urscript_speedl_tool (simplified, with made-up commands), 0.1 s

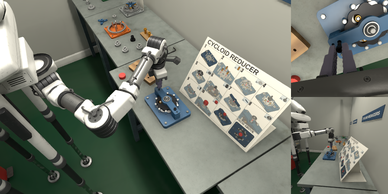R -1 740 680, 0 100 0, 30 0 -96, 12. Base. Camera 846, -7 77 63, 100 9 0

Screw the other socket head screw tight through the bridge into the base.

speedl(in_tool([0.004, 0.004, 0.026, 0.00, 0.00, 0.00]), a=5)
rq_move(254)
set_base([0.000, 0.000, 0.00])
